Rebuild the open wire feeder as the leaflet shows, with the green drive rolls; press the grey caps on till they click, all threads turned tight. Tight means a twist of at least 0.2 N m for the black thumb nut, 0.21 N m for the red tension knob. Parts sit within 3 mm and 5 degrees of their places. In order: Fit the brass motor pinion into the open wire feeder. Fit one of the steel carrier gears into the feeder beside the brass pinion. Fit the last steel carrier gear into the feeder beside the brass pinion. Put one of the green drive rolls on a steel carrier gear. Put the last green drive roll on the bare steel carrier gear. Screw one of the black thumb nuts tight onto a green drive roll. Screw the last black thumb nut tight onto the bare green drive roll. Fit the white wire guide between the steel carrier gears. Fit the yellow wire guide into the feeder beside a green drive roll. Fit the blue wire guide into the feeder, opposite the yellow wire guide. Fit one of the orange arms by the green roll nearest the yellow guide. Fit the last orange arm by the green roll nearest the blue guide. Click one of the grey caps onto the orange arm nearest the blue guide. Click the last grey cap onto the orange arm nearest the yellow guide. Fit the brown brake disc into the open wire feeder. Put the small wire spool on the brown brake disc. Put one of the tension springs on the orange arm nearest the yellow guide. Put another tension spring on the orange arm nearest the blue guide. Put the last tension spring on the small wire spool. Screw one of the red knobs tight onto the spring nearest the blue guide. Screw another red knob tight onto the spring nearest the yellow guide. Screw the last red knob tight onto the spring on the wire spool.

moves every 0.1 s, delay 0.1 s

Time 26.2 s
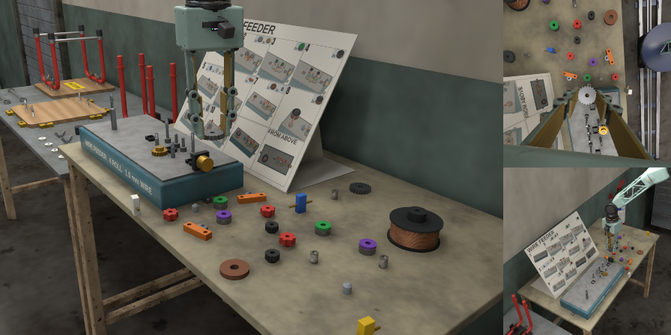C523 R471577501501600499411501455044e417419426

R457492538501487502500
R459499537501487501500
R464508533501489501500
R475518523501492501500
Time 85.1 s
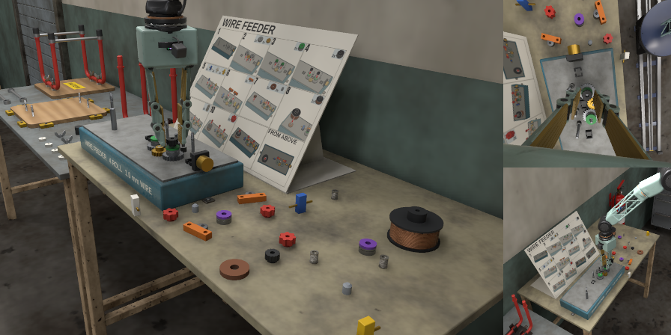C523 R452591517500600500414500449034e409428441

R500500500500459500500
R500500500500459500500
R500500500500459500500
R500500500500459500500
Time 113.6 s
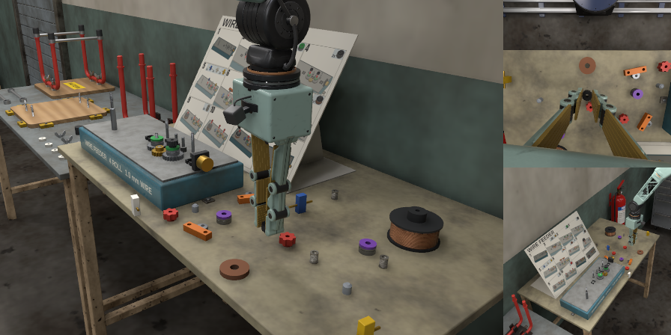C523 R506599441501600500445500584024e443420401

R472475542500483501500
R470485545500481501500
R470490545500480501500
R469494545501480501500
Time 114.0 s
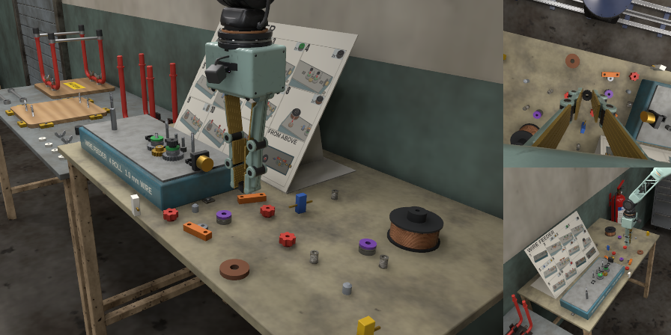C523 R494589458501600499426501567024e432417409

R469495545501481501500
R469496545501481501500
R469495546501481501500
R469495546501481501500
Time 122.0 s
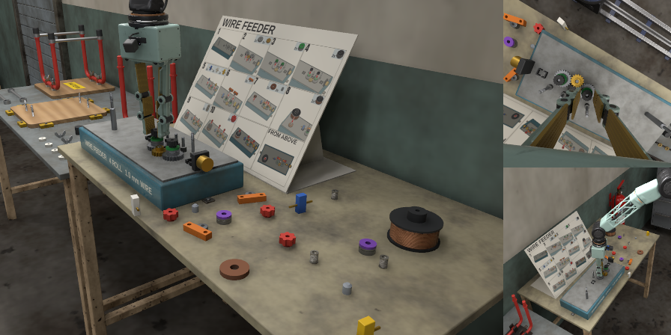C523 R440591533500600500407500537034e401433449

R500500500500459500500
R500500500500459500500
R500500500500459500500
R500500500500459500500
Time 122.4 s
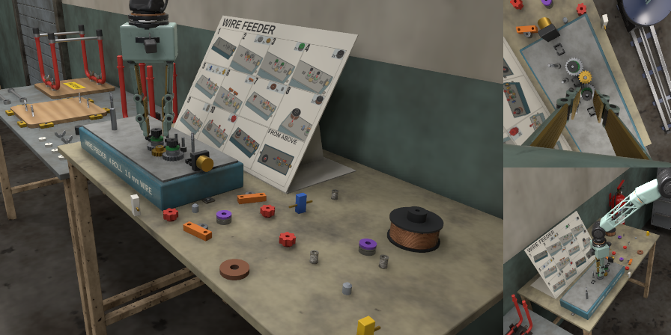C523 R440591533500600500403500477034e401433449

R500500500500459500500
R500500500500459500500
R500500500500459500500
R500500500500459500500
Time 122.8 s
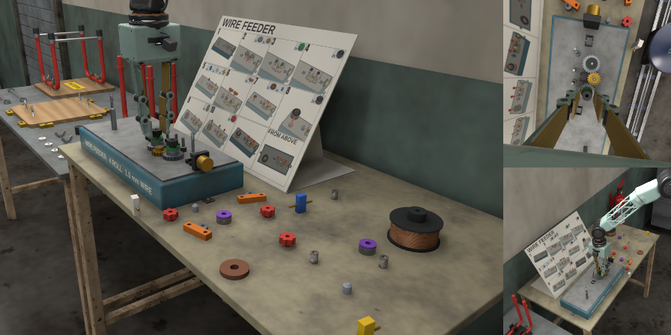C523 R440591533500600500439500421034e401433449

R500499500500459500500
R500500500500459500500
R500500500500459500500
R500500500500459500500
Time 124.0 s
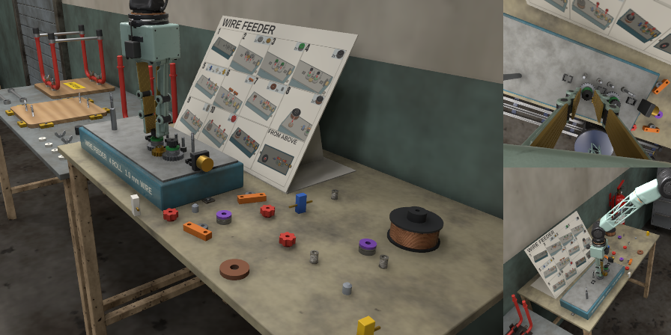C523 R440591533500600500577500436026e401433450

R500501500500537500500
R500501500500542500500
R500501500500542500500
R500501500500541500500
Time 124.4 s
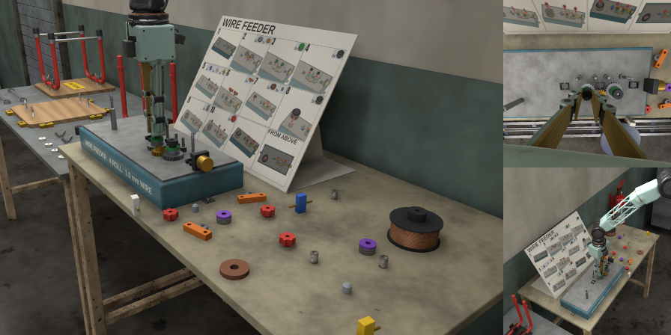C523 R440591533500600500527500404024e401433450

R500501500500541500500
R500501500500541500500
R500501500500542500500
R500501500500541500500
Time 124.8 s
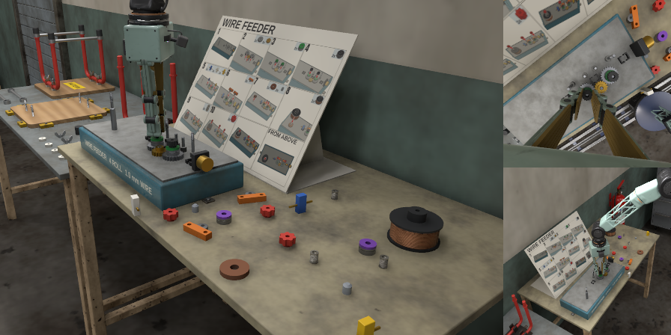C523 R440591533500600500475500403024e401433450

R500501500500541500500
R500501500500541500500
R500501500500541500500
R500501500500541500500
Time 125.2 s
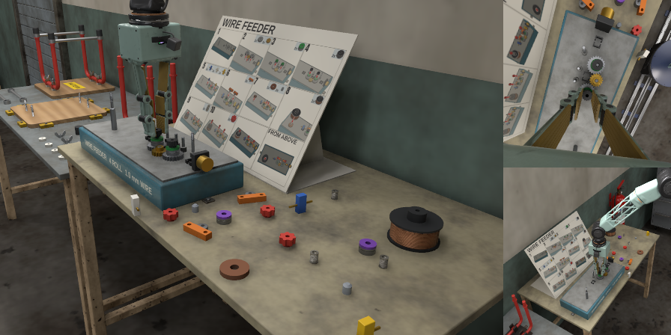C523 R440591533500600500424500435024e401433449

R500501500500541500500
R500501500500541500500
R500501500500541500500
R500501500500541500500
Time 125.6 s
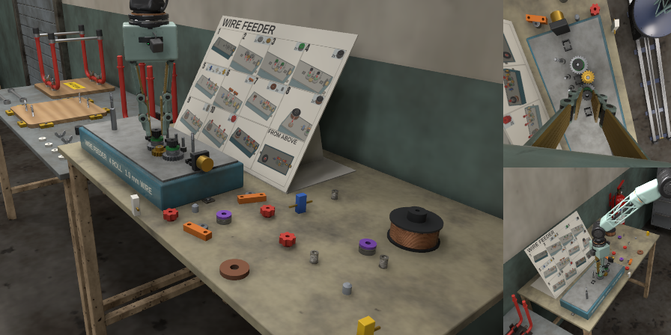C523 R440591533500600500400500491024e401433449

R500501500500541500500
R500501500500541500500
R500501500500542500500
R500501500500542500500
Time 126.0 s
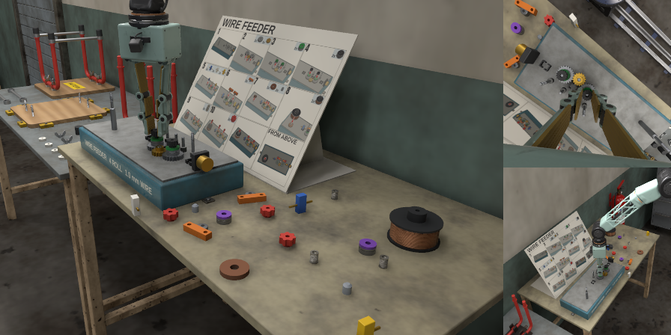C523 R440591533500600500413500550024e401433449

R500501500500541500500
R500501500500541500500
R500501500500541500500
R500501500500541500500
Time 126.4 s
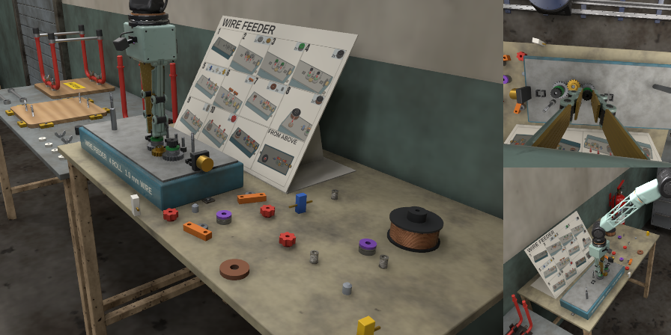C523 R440591533500600500458500591024e401433449

R500501500500541500500
R500501500500541500500
R500501500500541500500
R500501500500541500500
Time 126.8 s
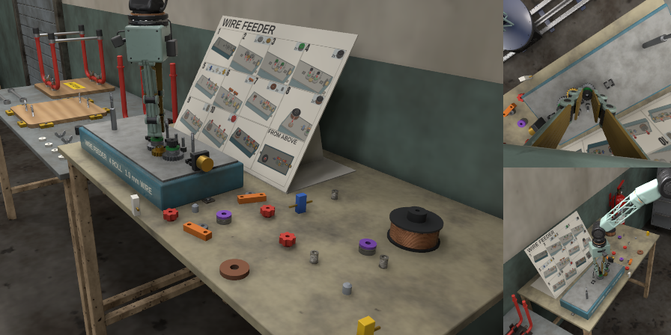C523 R440591533500600500525500597024e401433449

R500501500500541500500
R500501500500541500500
R500501500500541501500
R500501500500541500500
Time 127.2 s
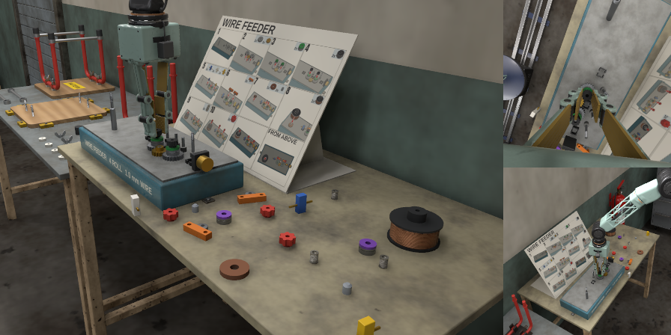C523 R440591533500600500571500571024e401433450

R500501500500541500500
R500501501500541500500
R500501500500541500500
R500501500500541500500
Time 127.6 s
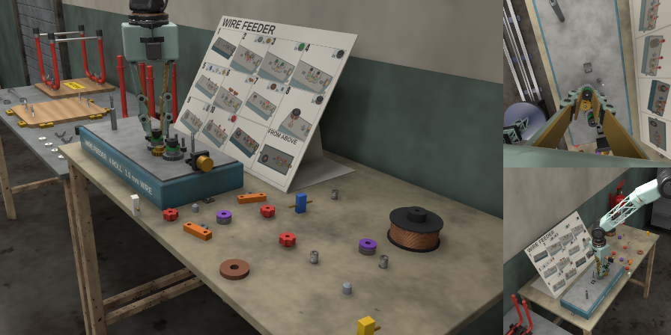C523 R440591533500600500598500518024e401433450

R500501500500534500500
R500501500500518500500
hold
hold
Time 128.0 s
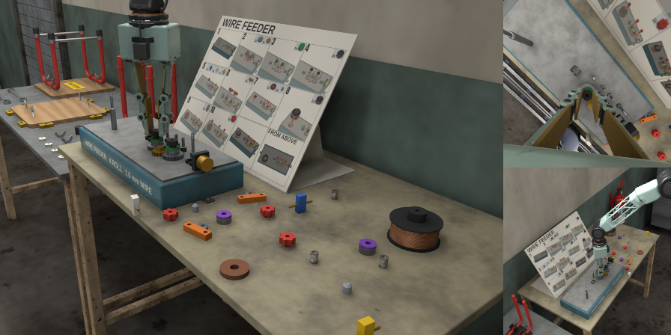C523 R440591533500600500598500479024e401433450

R500500500500497500510
R500500500500491500500
R500500500500478500500
R500500501500466500500
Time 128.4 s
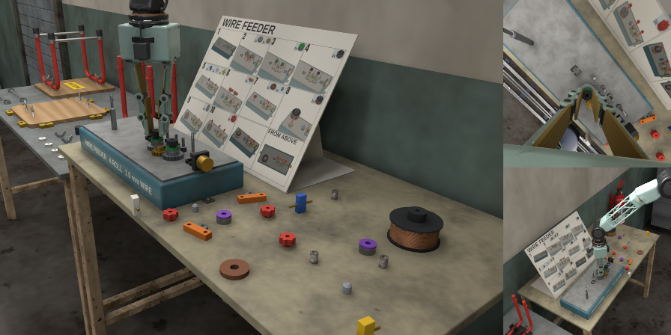C523 R440591533500600500600500494035e401433450

R500500501500460500500
R500500500500458500500
R500500500500458500500
R500500500500459500500
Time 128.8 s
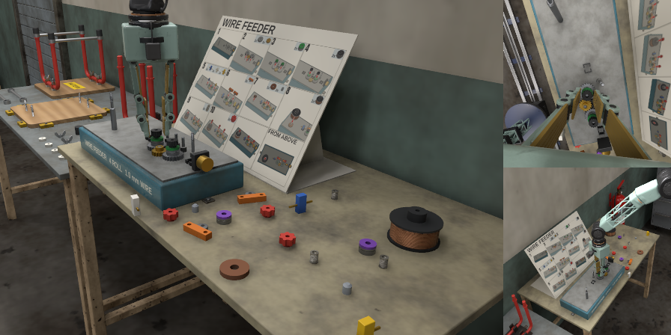C523 R440591533500600500589500545034e401433450

R500500500500459500500
R500500500500459500500
R500500500500459500500
R500500500500459500500
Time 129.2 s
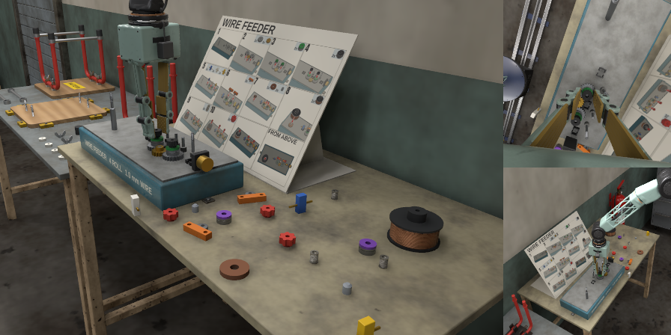C523 R440591533500600500547500588034e401433450

R500500500500459500500
R500500500500459500500
R500500500500459500500
R500500500500459500500
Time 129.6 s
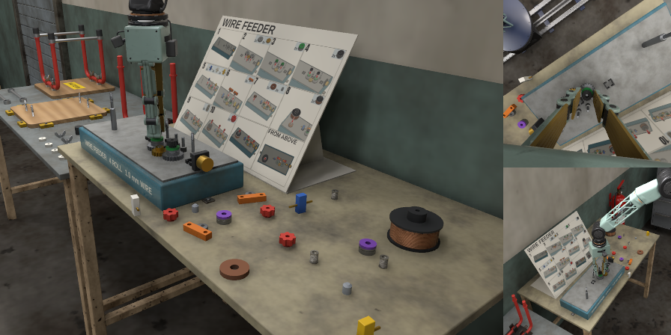C523 R440591533500600500488500599034e401433450

R500500500500459500500
R500501500499459500500
R500500500499459500500
R500500500500459500500
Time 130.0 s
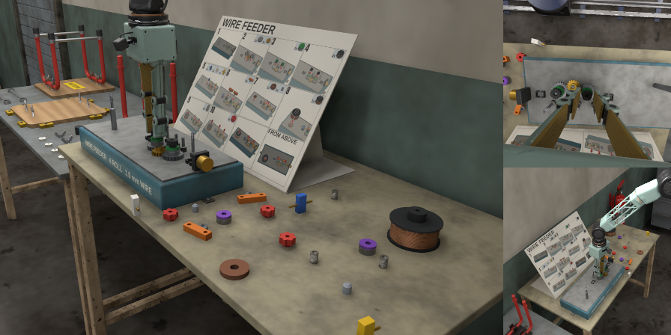C523 R440591533500600500428500569034e401433450

R500499500500459500500
R500500500500459500500
R500500500500459500500
R500500500500459500500
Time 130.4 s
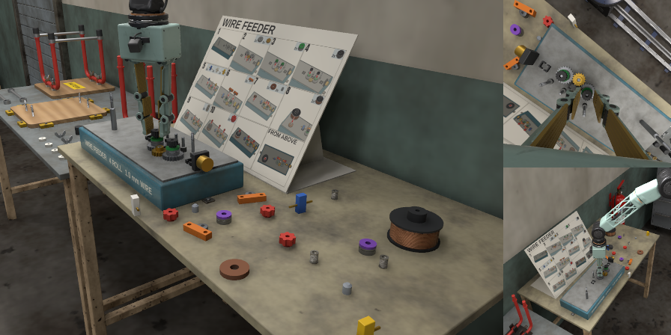C523 R440591533500600500403500523034e401433450

R500500500500459500500
R500500500500459500500
R500500500500459500500
R500500500500458500500
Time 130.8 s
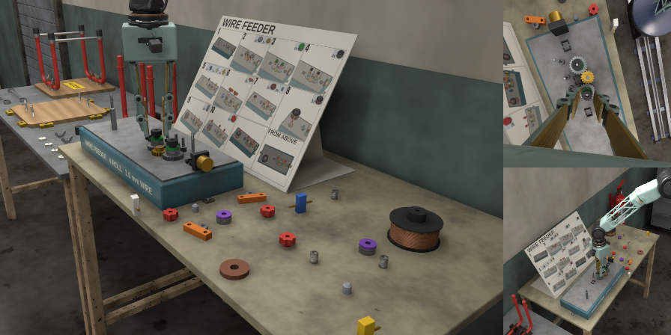C523 R440591533500600500410500456034e401433450

R500500500500459500500
R500500500500459500500
R500500500500459500500
R500500500500459500500
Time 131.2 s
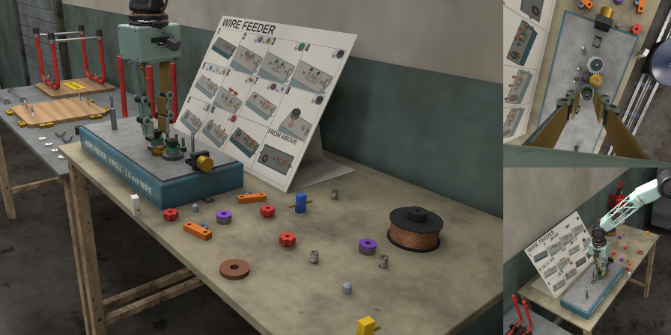C523 R440591533500600500446500416034e401433450

R500500500500459500500
R500500500500459500500
R500500500500459500500
R500500500500459500500
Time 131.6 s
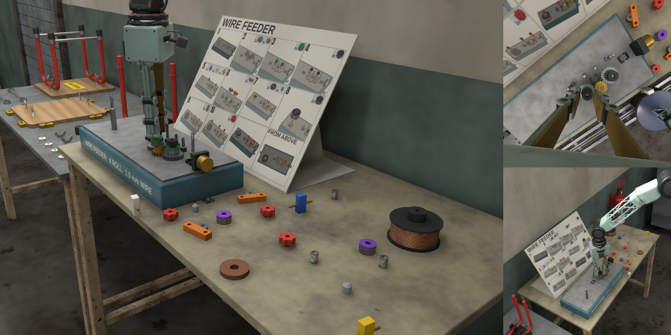C523 R440591533500600500504500400034e401433450

R500500500500459500500
R500500500500459500500
R500500500500459500500
R500500500500465500466
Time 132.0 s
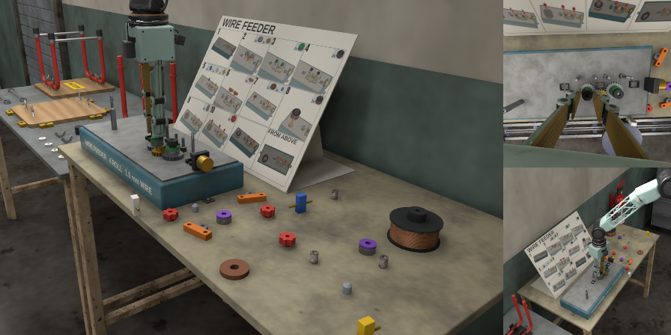C523 R440591533500600500566500425034e401433450

hold
R500500500500503500500
R500500500500523500500
R500500500500536500500
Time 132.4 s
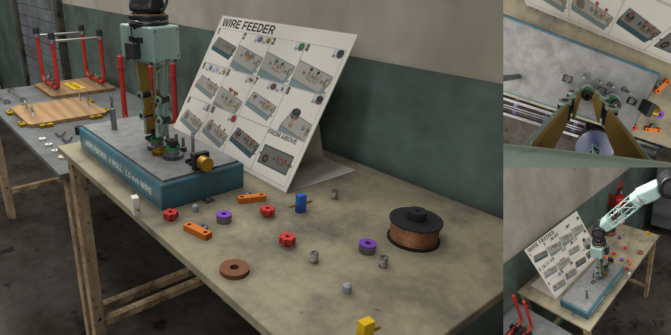C523 R440591533500600500567500426025e401433450

R500500500500542500500
R500500500500542500500
R500500500500541500500
R500500500500541500500
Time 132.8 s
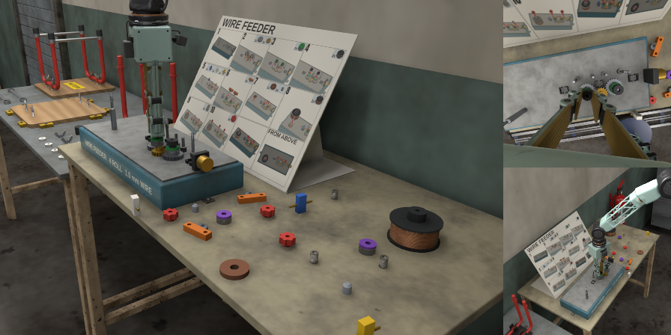C523 R440591533500600500520500402024e401433450

R500500500500541500500
R500500500500541500500
R500500500500541500500
R500500500500541500500
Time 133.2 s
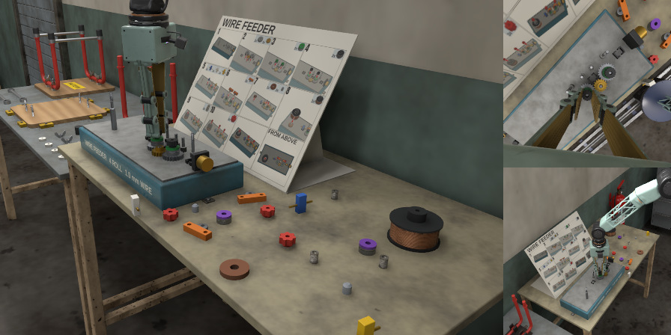C523 R440591533500600500460500408024e401433450

R500500500500542500500
R500500500500541500500
R500500500500541500500
R500500500500541500500
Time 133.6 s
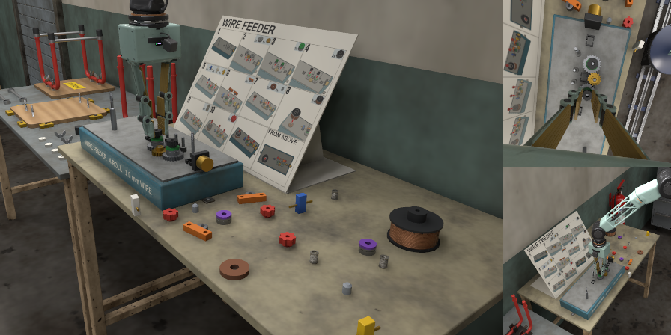C523 R440591533500600500415500448024e401433450

R500500500500541500500
R500500500500541500500
R500500500500541500500
R500500500500542500500
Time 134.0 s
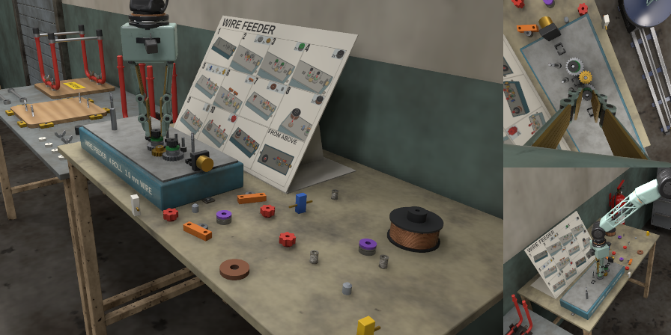C523 R440591533500600500401500514024e401433450

R500500500500541500500
R500500500500541500500
R500500500500541500500
R500500500500541500500
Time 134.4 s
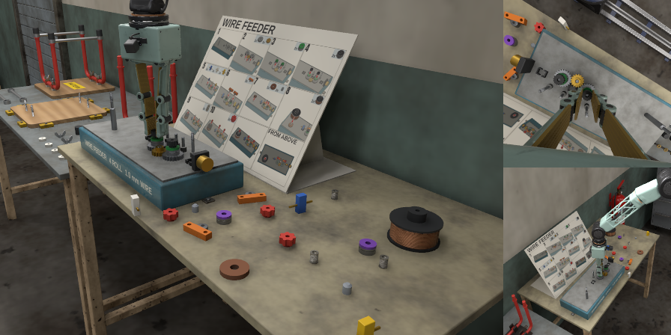C523 R440591533500600500427500568024e401433450

R500500500500541500500
R500500500500541500500
R500500500500542500500
R500500500500542500500
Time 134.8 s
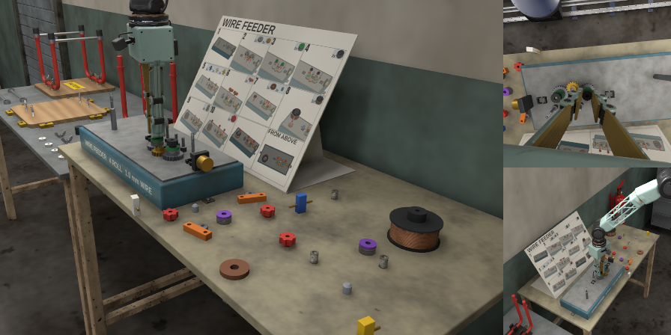C523 R440592533500600500472500596024e401433450

R500500500500541500500
R500500500500541500500
R500500500500541500500
R500500500500541500500
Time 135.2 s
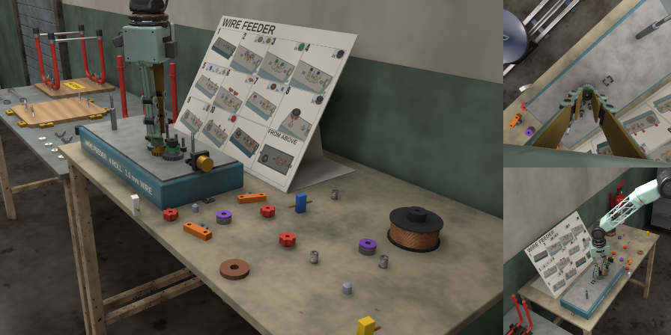C523 R440592533500600500532500595024e401433450

R500500500500541500500
R500500500500541500500
R500500500500541500500
R500500500500541500500
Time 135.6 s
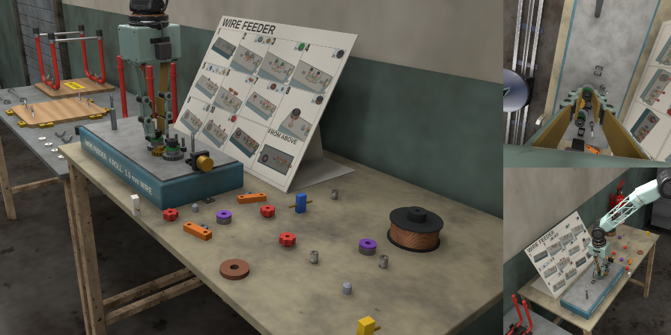C523 R440592533500600500581500559024e401433450

R500500500500541500500
R500500500500541500500
R500500500500541500500
R500500500500534500500
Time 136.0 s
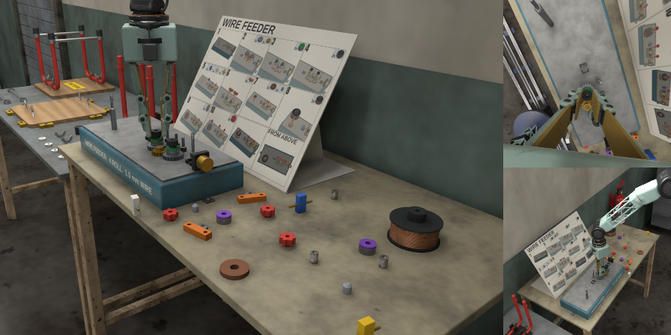C523 R440592533500600500600500503024e401433450

R500500500500518500500
hold
hold
R500500500500497500510
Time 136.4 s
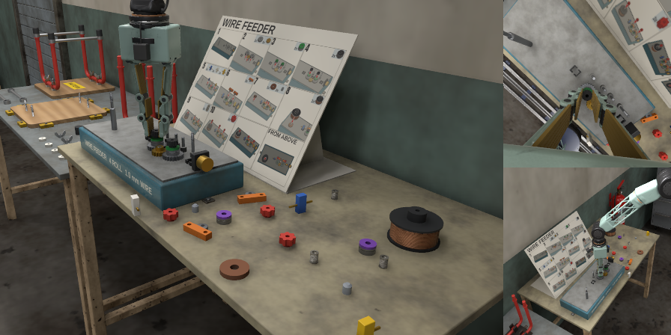C523 R440592533500600500598500479024e401433450

R500500500500492500500
R500500500500479500500
R500500500500466500500
R500500500500459500500
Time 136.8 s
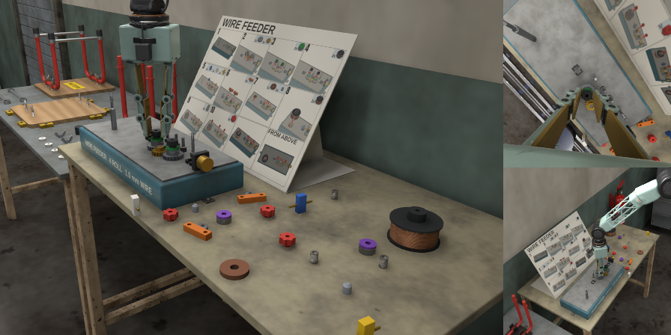C523 R440592533500600500600500500034e401433450

R500500500500458500500
R500500500500459500500
R500500500500459500500
R500500500500459500500
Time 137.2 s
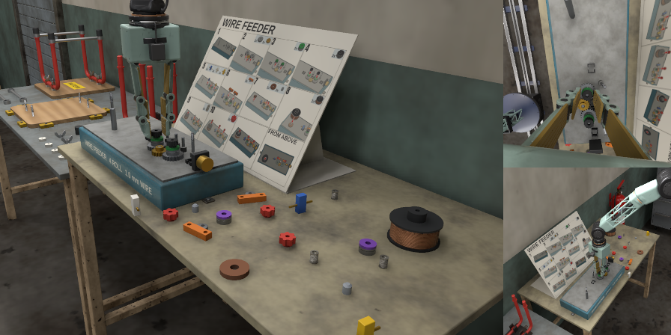C523 R440592533500600500581500558034e401433450

R500500500500459500500
R500500500500459500500
R500499500500459500500
R500500501500459500500
